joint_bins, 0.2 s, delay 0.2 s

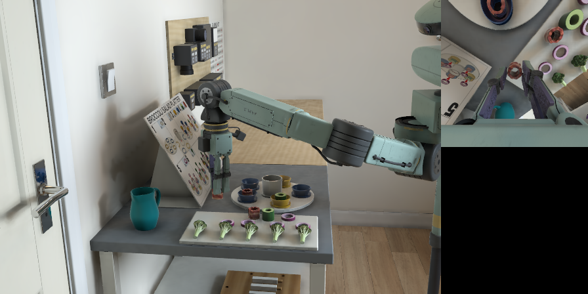R joints -53 108 79 82 74 102 115, 773 88 91, 1 0 -100, -53 85 0, 29. Torso joints 534. Base. Camera 647 1368 545, 9 -96 -26, -100 -8 -3

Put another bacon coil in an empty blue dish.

136 131 125 146 121 124 101 53 128 128 128 128
